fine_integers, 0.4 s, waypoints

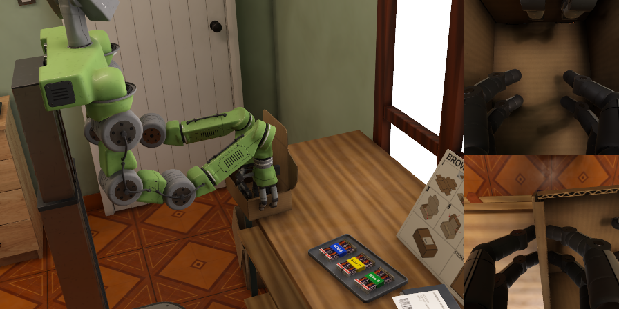R 501 -116 826, 0 0 -100, -1 100 0, 4, tips 19 -10 143, 18 11 143, -18 12 143, -18 -8 142. L 510 -1 808, 1 -53 -85, -100 -1 0, 49, tips 19 33 146, 18 -32 146, -18 -32 146, -18 33 146. Base. Camera 40 -1624 1842, 21 86 -46, 96 -28 -8
50076,-11630,82579,87,-31371,-53,406,1873,-955,14306,1842,1051,14312,-1842,1242,14318,-1842,-753,14236,51028,-99,80799,19115,-18973,5546,4950,1851,3313,14649,1842,-3237,14643,-1842,-3179,14637,-1842,3338,14642,0,0,0

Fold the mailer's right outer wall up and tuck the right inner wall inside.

50312,-11637,82010,82,-31430,-71,30,1875,-150,13900,1842,-144,13710,-1842,54,13827,-1842,546,13536,50523,-17,79608,19107,-18974,5481,4978,1851,3311,14653,1842,-3311,14643,-1842,-3311,14633,-1842,4614,14847,8,3,3
